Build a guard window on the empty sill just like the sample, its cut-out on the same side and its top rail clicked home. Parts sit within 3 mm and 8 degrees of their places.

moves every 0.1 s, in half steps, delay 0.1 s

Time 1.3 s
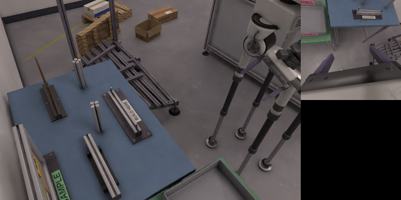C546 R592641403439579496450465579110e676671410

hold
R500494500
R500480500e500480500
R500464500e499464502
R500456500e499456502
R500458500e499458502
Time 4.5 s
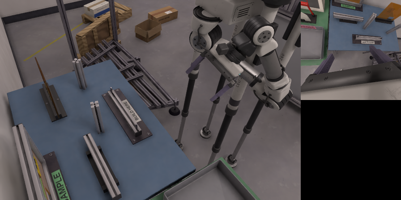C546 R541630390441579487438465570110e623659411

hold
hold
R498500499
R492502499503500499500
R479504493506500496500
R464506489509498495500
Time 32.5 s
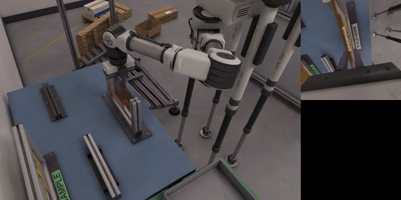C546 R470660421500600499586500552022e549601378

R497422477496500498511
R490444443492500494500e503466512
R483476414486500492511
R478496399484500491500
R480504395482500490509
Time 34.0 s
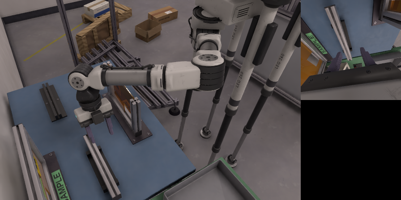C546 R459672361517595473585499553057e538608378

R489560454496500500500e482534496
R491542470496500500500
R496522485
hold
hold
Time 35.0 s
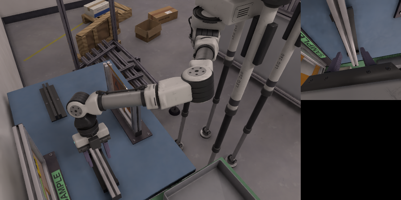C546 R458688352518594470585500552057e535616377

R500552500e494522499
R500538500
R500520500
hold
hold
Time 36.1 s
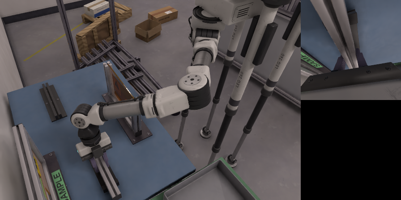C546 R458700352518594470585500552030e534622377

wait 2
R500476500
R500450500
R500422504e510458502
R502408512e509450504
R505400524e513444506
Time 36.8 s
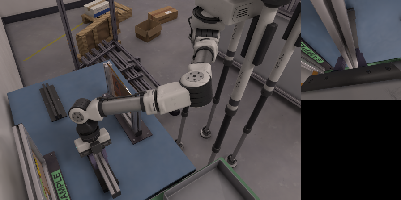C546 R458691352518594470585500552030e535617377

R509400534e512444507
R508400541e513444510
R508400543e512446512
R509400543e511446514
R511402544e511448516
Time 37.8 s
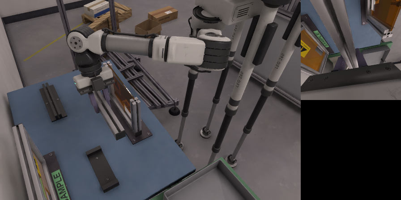C546 R463642381518594470585501552030e542588384

R523490604e498480510
R524500606e491484511
R524502606e486484511
R523504604e479484513
R520510594e476488511
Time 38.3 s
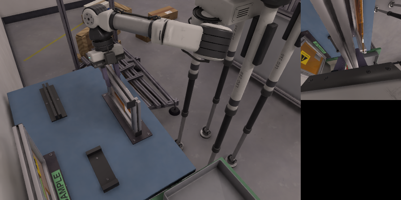C546 R468640406518594470585501552030e541584387

R512524562e478500506
R506532531e485508500
R502524510e493508497
Re499504497
R499498502
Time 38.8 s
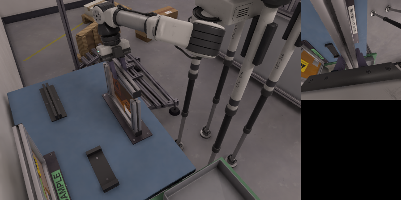C546 R471646420518594470585500552030e536584388

hold
R499498502
R500508500
R500516500
R500518500
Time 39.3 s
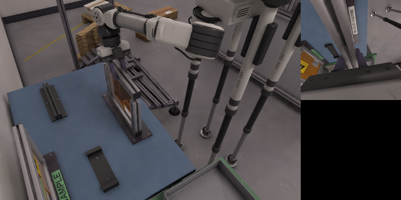C546 R471648420518594470585500552030e536584387

R499516502
R501514503
R502512501
R500506500
hold
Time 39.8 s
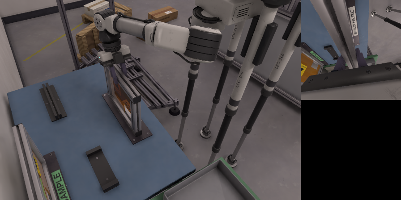C546 R471653420518594470585501552030e535587386

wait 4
R502496501
hold
hold
hold
R500506500
R500514500
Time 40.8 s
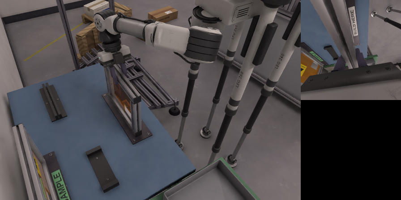C546 R471653420517594470585501552030e535587386

R501518503
R502524501
R502526501
hold
hold
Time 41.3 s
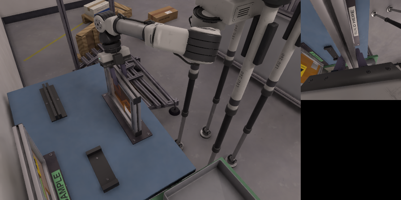C546 R471654420518594470585501552030e534588386

R502514501
R502504501
R502496501e506492502
R502488501
hold
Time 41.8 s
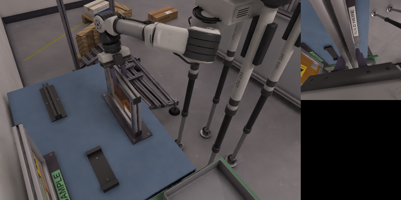C546 R471654420518594470585501552030e534587387

R501486503
hold
hold
R502490501500500500514
hold
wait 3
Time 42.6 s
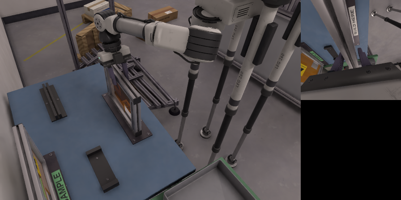C546 R471652420518594470585501552044e535586387

hold
R500490500502500501510
R502470501
R504448502500500500521
R507428505
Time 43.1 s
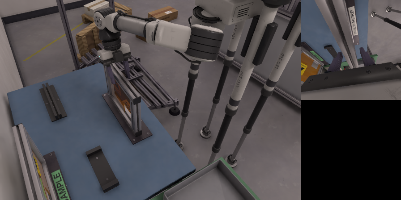C546 R471650420517594471585501552054e536585387

R517418512500500500531e522462519
R530420517
R531434518498500499521
R527456514
R516476509
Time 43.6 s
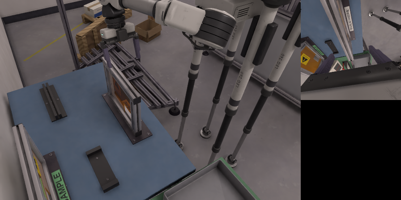C546 R478628424517594470585501552110e543576391

R507490503
hold
R500500500
hold
hold
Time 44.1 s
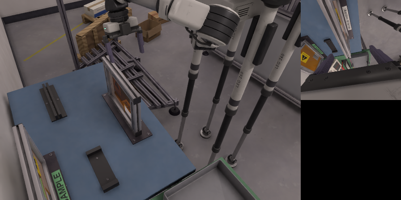C546 R479626425517594470585501552110e544575391

hold
hold
hold
hold
hold
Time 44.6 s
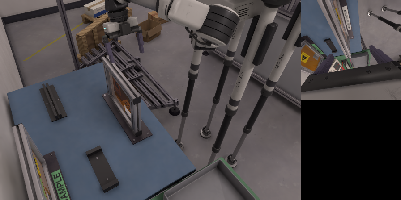C546 R479626425517594470585501552110e543575391

done
